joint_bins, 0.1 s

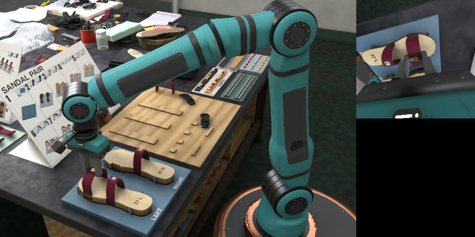R joints -37 5 106 0 70 128, 557 376 105, -1 0 -100, 100 -2 -1, 29. Camera -9 988 805, 36 -75 -55, -90 -43 -1

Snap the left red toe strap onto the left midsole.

128 129 129 128 126 128 0
